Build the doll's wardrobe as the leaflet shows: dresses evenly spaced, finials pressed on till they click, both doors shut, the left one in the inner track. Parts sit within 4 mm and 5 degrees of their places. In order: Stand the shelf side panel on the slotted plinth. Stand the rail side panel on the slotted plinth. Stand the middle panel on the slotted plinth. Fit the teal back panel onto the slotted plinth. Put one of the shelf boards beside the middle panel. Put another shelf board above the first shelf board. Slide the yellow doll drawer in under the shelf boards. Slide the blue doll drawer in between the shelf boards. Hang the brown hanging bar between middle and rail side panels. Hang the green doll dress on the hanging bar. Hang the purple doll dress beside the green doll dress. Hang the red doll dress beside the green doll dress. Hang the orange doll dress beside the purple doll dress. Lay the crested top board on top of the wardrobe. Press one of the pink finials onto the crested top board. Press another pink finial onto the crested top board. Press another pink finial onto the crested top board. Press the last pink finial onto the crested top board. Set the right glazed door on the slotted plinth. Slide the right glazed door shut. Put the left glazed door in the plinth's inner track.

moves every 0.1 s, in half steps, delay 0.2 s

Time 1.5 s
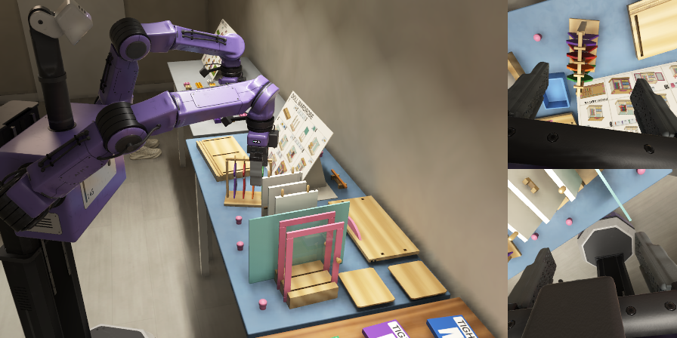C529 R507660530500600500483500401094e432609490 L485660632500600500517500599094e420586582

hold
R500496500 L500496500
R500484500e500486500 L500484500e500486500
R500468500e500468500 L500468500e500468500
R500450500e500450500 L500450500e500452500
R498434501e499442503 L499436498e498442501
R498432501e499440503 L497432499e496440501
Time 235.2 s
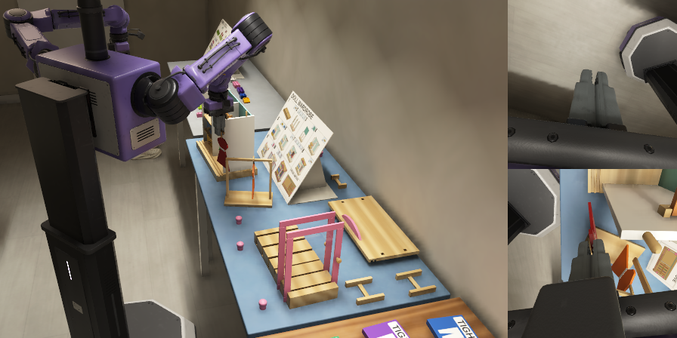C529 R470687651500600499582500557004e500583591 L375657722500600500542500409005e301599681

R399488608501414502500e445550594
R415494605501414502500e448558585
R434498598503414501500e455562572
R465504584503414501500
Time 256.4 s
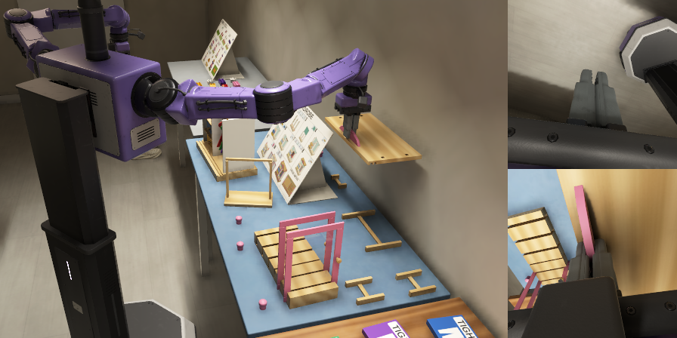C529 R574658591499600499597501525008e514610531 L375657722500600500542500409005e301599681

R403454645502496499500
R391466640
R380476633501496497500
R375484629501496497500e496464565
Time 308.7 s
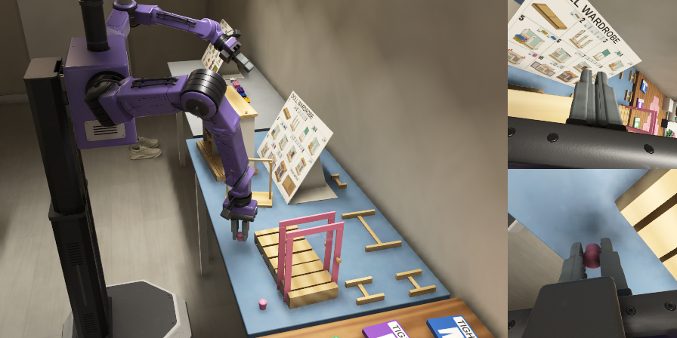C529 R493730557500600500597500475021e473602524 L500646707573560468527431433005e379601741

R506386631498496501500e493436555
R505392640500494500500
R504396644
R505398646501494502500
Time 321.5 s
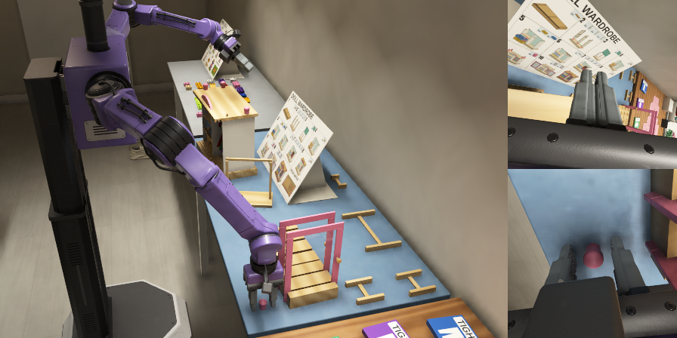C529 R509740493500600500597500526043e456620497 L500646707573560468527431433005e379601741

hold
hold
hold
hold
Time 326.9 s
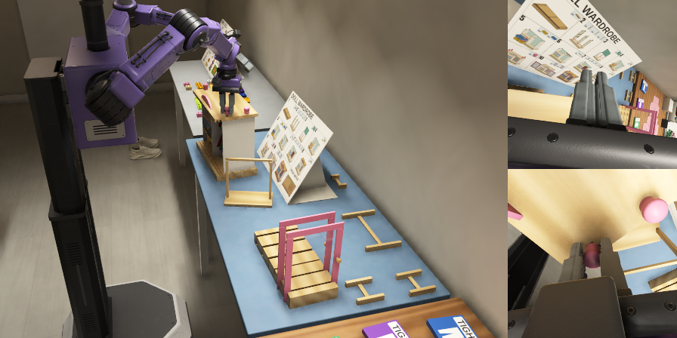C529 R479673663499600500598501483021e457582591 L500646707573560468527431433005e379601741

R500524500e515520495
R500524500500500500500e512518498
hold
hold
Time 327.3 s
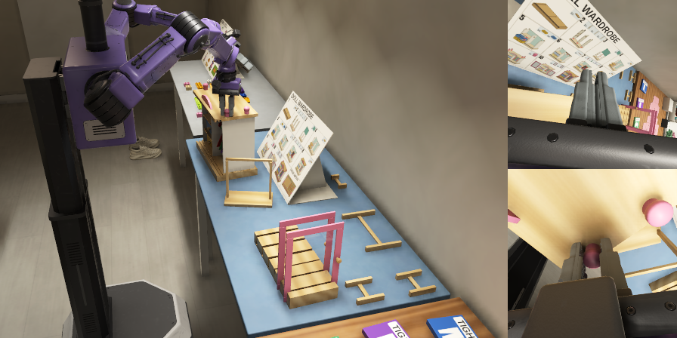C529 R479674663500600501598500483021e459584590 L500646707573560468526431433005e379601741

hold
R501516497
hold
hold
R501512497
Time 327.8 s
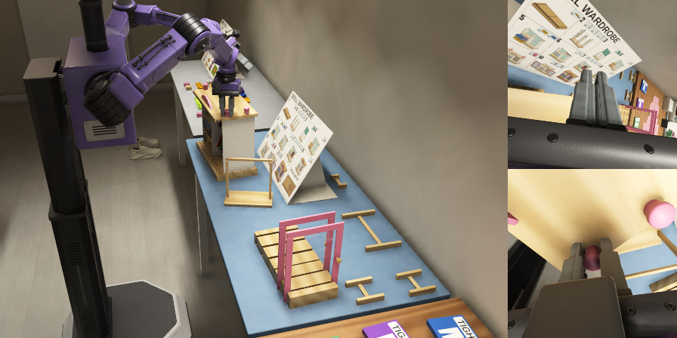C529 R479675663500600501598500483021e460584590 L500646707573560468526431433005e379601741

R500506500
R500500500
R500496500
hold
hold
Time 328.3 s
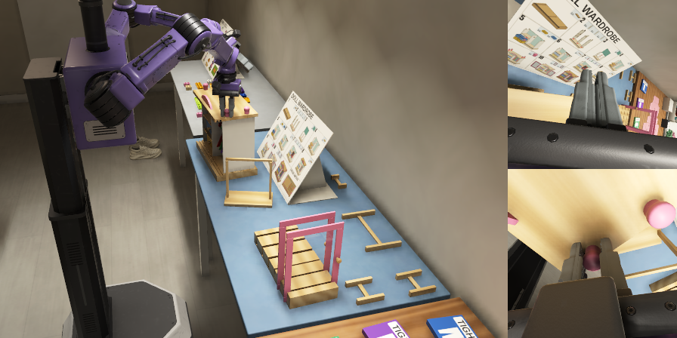C529 R479675663500600501598500483021e460584590 L500646707573560468527431433005e379601741

hold
R499498498
R499500498500500500514
hold
hold
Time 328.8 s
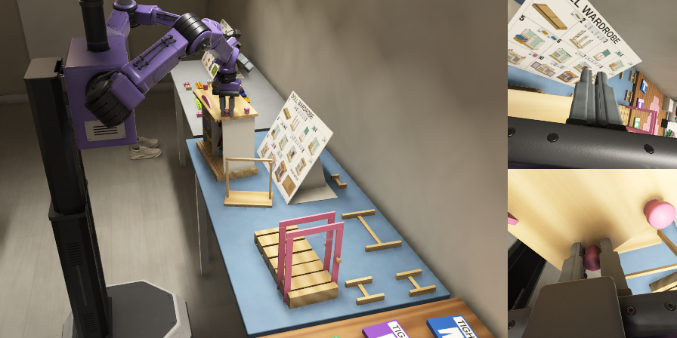C529 R479675663499600500598501483021e459584590 L500646707573560468527431433005e379601741

hold
R500502500
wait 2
R500480500
R501460496
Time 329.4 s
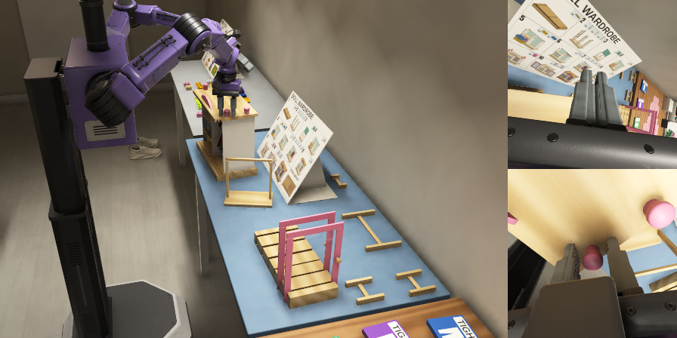C529 R479675663500600500598501483035e459584590 L500646707573560468527431433005e379601741

R503438484500496500500
R507430464500490500500
R513430426500480500500
R522438389500470500500e517450389
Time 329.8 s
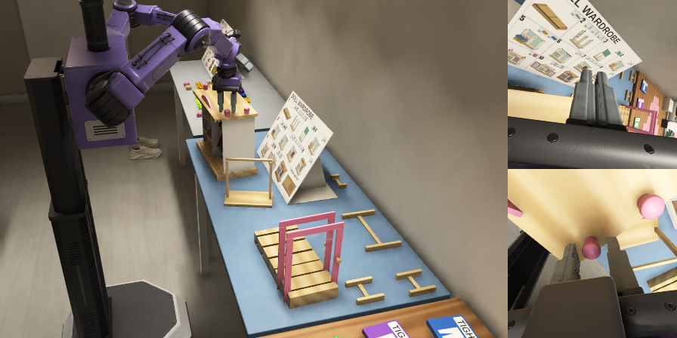C529 R480669662500600500599500483035e459582589 L500646707573560467527431433005e379601741

R529450355500464500500
R532462333501460502500
R535476322499458503500
R534486318498458501500e506492331
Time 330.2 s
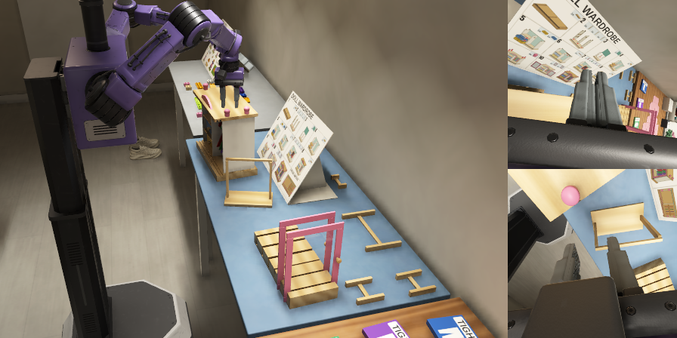C529 R483660646500600501600500498035e461574574 L500646707573560467526431433005e379601741

R534494318498458501500e499508329
R534496318498458501500e489522329
R535500317498458501500e479534332
R537502316498458501500e468544338
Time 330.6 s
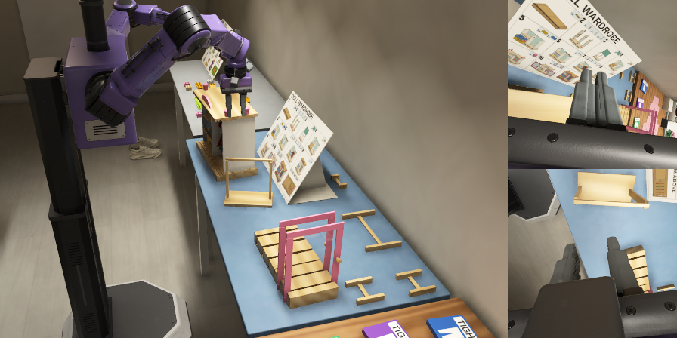C529 R489657618500600501598500521035e463571548 L500646707573560467526431433005e379601741

R535504317498458501500e460556343
R535504315498458501500e450566350
R535504315498458501500e439576358
R535504317498458501500e436584372
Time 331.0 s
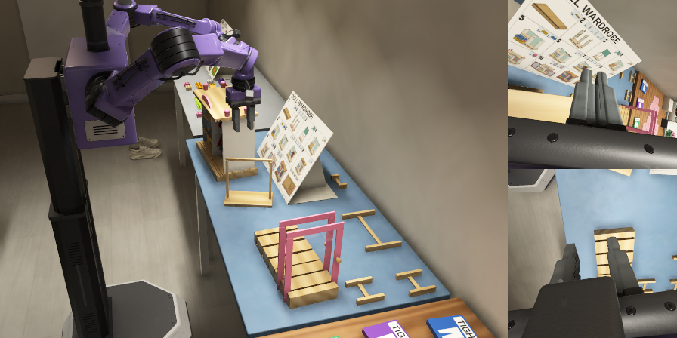C529 R496657590500600501591500542035e459577522 L500646707573560467526431433005e379601741

R535504322498460501500e435592389
R534504330498462501500
R528506358496470501500
R521504392496476501500
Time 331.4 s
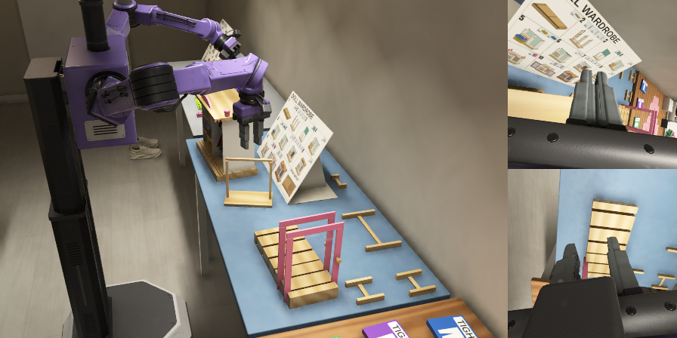C529 R502657563499600502580499561035e450590500 L500646707573560467526431433005e379601741

R512504435
R506502466
hold
hold
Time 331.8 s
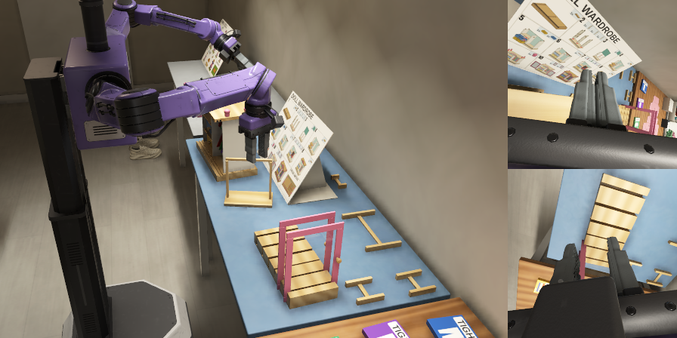C529 R505658547499600501571500570035e443600491 L500646707573560468527431433005e379601741

hold
hold
B501500498
B502500492
B504500482
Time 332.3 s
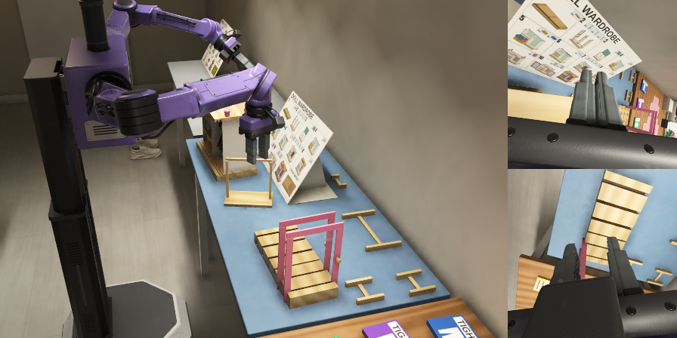C529 R505658546499600500571501570035e443601491 L500646707573560468527431433005e379601741

B507500471
R501502496 L503500497 B510500461
B512499452
B514499444
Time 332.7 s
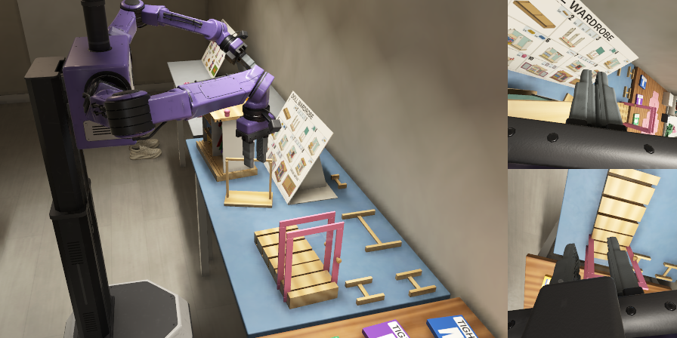C529 R503657539499600500575501566035e439601488 L508646700571560463522431431005e386601742

L501500497 B516499438
R499500498 B517499432
L501500497 B518499426
R499500498 B520499421
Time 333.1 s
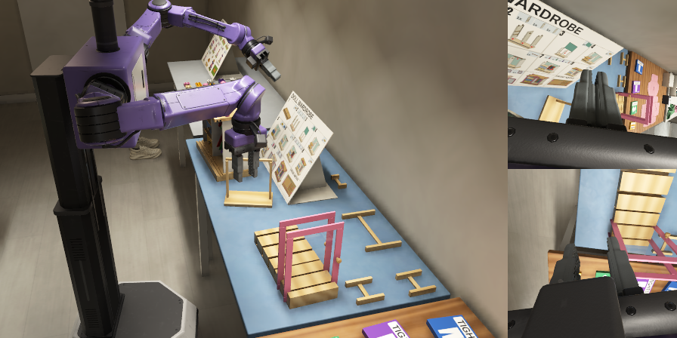C529 R496658519499600500585501553035e425601481 L527646678564560452511431429005e412601739

B521498418
R499500498 B521498415
L499500498 B521498414
B522498416
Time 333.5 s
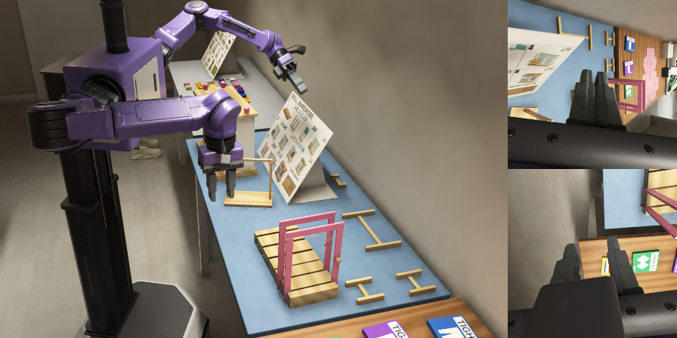C529 R481658495499600500595501532035e404601474 L548646643552560439494431428005e449601729

R497498499499500498500 B521498417
B520498419
B519498423
R498500501 B518498428
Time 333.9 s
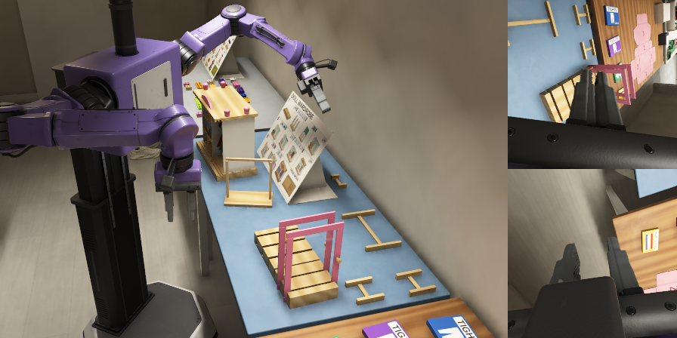C529 R460658474499600500600501508035e379601473 L560647601535560428477431431005e485600709

B517499434
B515499441
B513499448
L501500504 B511499456
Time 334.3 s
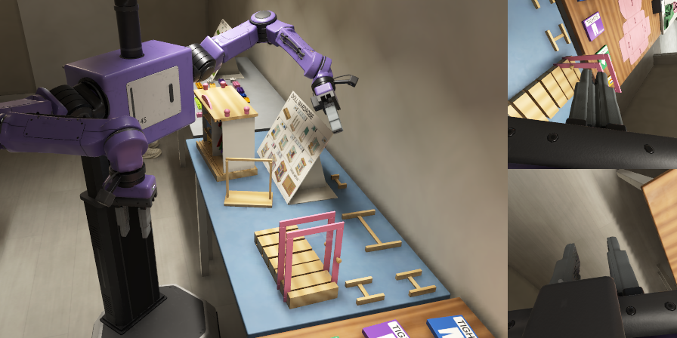C529 R438658461500600500599500488035e358602476 L562646565520560422464431437005e512600685

R501498502 B509499465
B506499475
R503498503 B503499485
R503498503 L500498506
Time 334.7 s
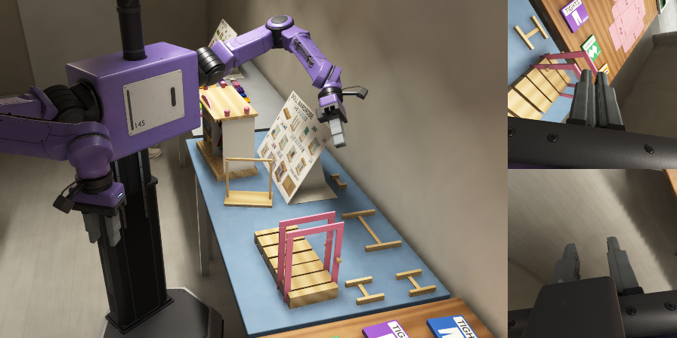C529 R425658456500600500597500476035e346602481 L560647544511560421457431442005e525601667

L500498506
hold
hold
hold
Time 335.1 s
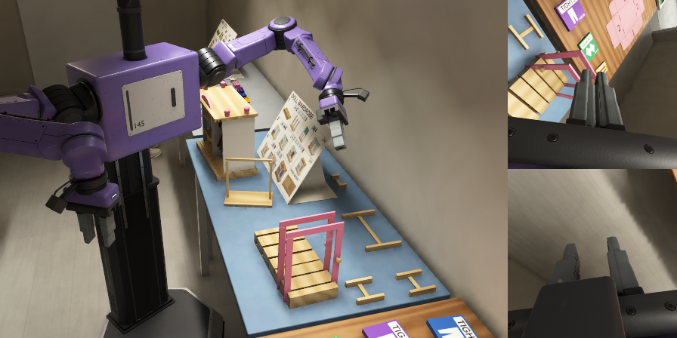C529 R423658455500600500597500475035e344601482 L560646542509560420456431443005e528601664

L496502495503494508522 B500500500
L493506492504488518500
L489512485506474532500
L483518476509464546500
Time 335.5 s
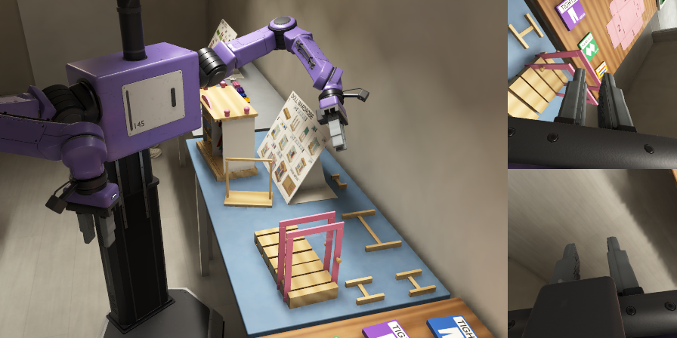C529 R423658455500600500597500475035e344601482 L560647542509560421457431442027e528601664

L479522469510452556500
L476524466512446561500
L473526465515442564500
L473526465515440564500
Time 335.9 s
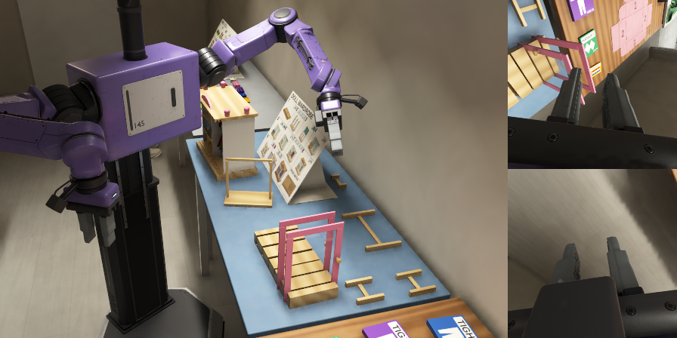C529 R423658455500600500597500475035e344601482 L557649538509566425487426434027e528593658

L473526465515438563500
L475526464514436561500
L473526465515434558500
L474526467515432556500
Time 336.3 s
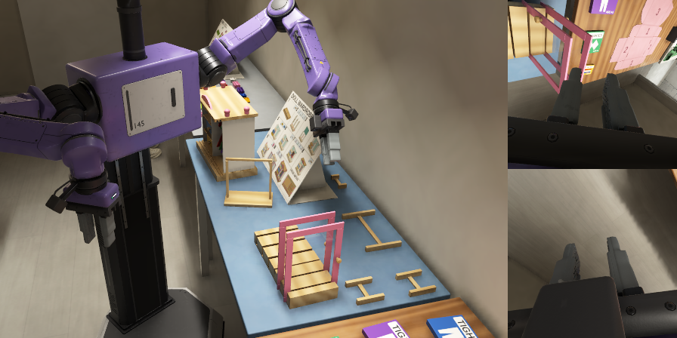C529 R423658455500600500597500475035e344601482 L553653533508574433534435432027e526581645

L474526467516430554500
L473524465515430552500
L473524465515428550500
L473524465516428547500
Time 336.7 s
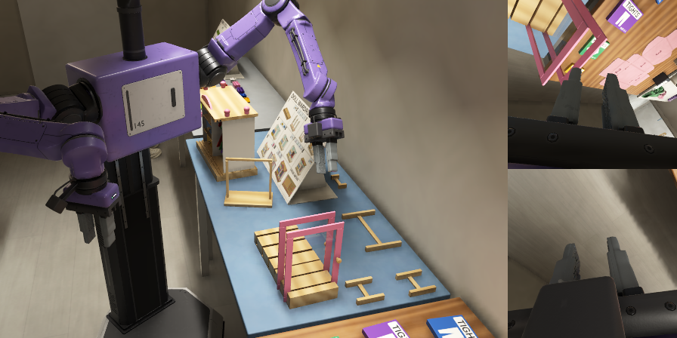C529 R423658455500600500597500475035e344601482 L550657527507581442573456448027e522573630

L474524467515426545500
L473524465517424545500
L473524465517422543500
L473524465516422541500
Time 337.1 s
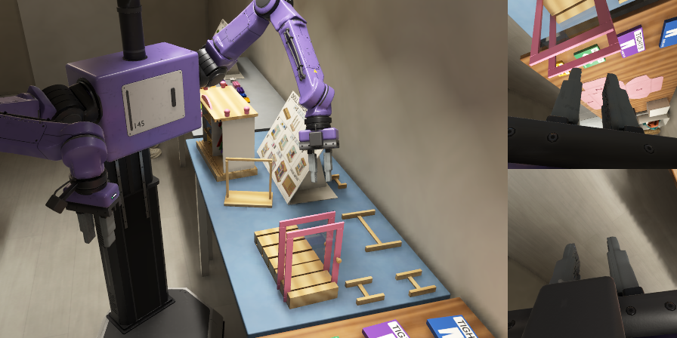C529 R423658455500600500597500475035e344601482 L546661522506587451596482479027e516569616

L474524467517422537500
L474524467516420535500
L474524467517420532500
L473524465517418530500
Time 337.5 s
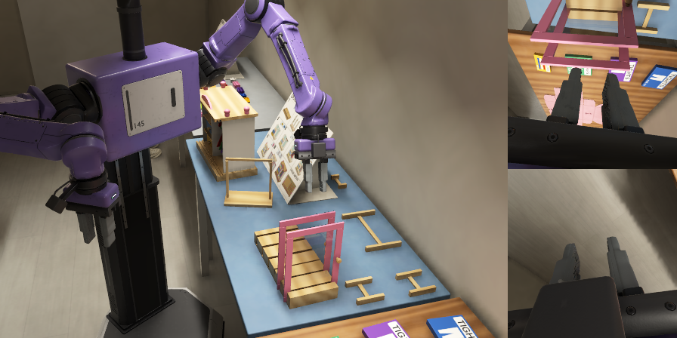C529 R423658455500600500597500475035e344601482 L542665516504592461598504520027e509568602

L473524465518418530500
L473524465517416526500
L473524465518416523500
L473522465518416521500
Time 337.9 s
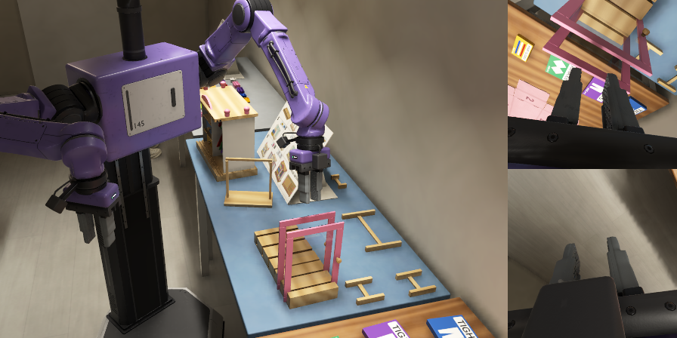C529 R423658455500600500597500475035e344601482 L538669511503596472578515561027e501571589

L473522465517414520500e475546445
L471522465518414517500e494548458
L474524467520414514500e507554464
L474524467519414513500e514558468
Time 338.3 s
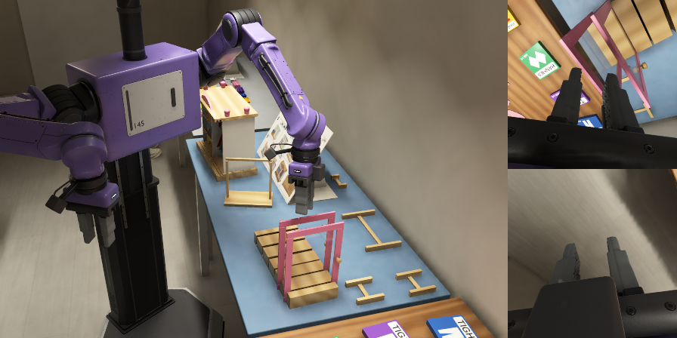C529 R423658455500600500597500475035e344601482 L534673505502599483541515590027e495577578

L476522468518416509500e516560471
L477520470517420507500e516562473
L481516475514434504500e511554477
L485512482511450502500e509544482
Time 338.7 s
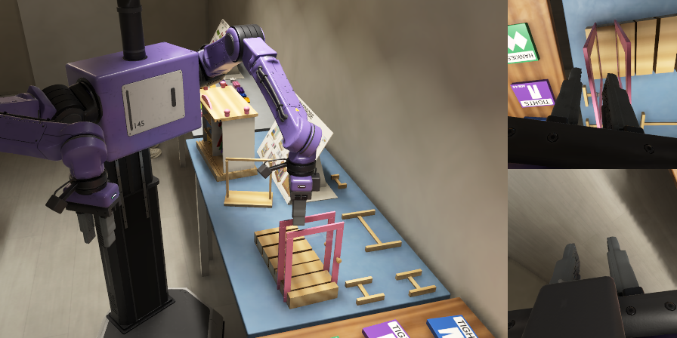C529 R423658455500600500597500475035e344601482 L530676500500600494497506600027e496585573

L492508490506468500500
hold
hold
hold
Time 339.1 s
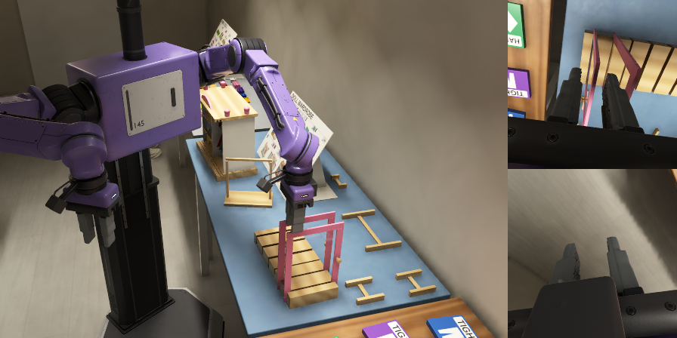C529 R423658455500600500597500475035e344601482 L527678497500600500470500595027e498593570

hold
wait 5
L497508503
L494518506500502500500
L492536507e510512499
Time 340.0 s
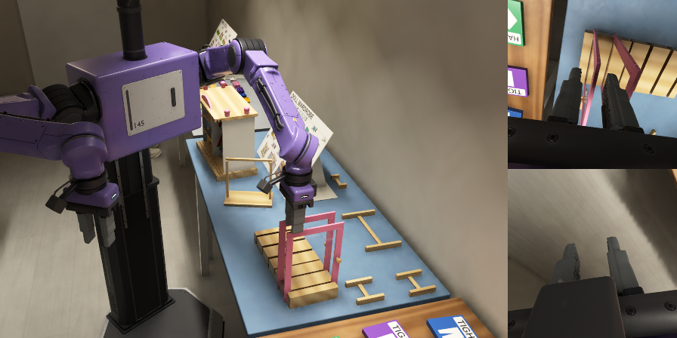C529 R423658455500600500597500475035e344601482 L527678497500600500469500595027e498593569

L493548504e514522497
L497550503e518528496
L498546501e513528494
L500530500500500500500e505518496
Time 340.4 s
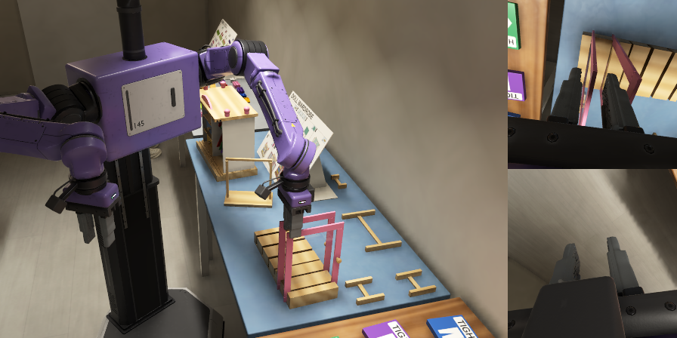C529 R423658455500600500597500475035e344601482 L526684497500600500469500595027e499594569

hold
hold
hold
hold
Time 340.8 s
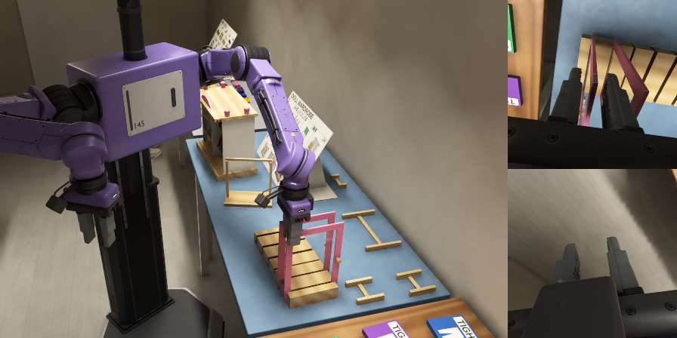C529 R423658455500600500597500475035e344601482 L526688497500600500469500595027e500598569

L501500502500500500474
hold
hold
hold
hold
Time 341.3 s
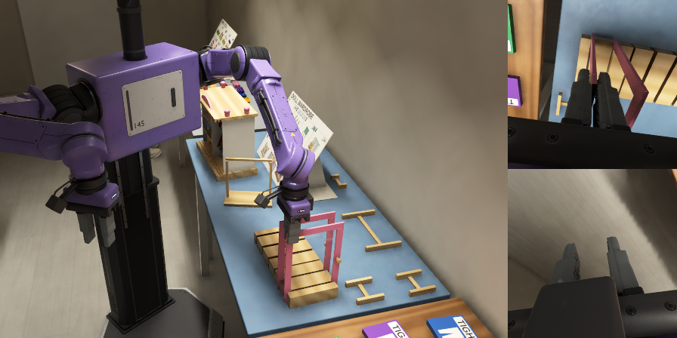C529 R423658455500600500597500475035e344601482 L526688497500600500469500595004e500598569

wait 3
L502480499
L502458499
L502424499
L499396498500504500500
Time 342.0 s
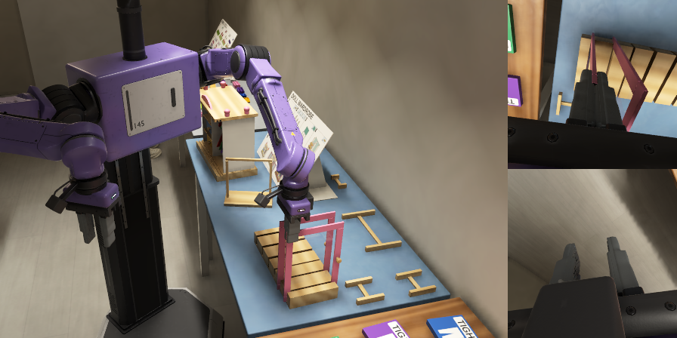C529 R423658455500600500597500475035e344601482 L526687497500600500469500595005e500598569

L496372495500518500500
L495354491500534500500
L492340488498552501500
L492330488498564501500
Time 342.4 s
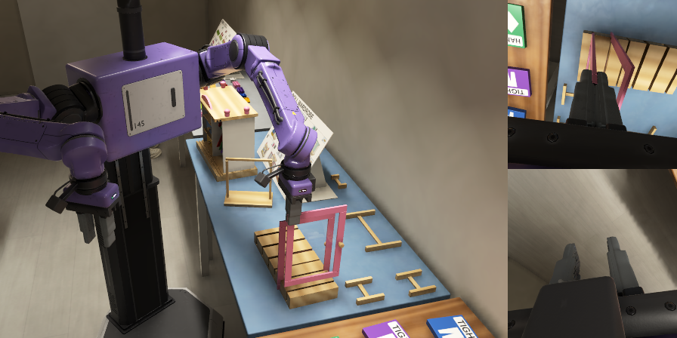C529 R423658455500600500597500475035e344601482 L526672497500600500473500596005e499591571

L497326497498574501500
L505330515497580499500
L522348545497584499500
L538368576497586499500
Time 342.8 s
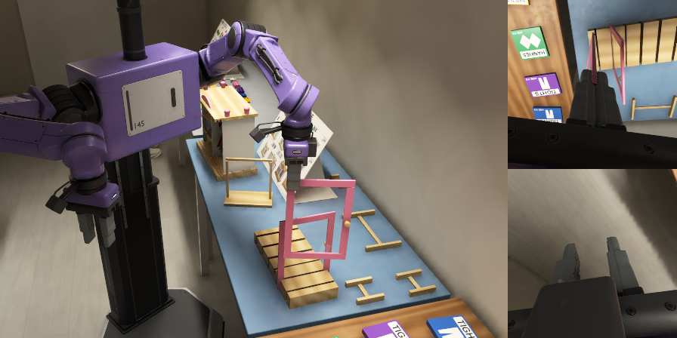C529 R423658455500600500597500475035e344601482 L525646495499600499507501600005e498584574

L557392607497584499500e547428602
L569412631497584499500e557430624
L576428645498582501500e561442638
L579436653499580498500e559456643
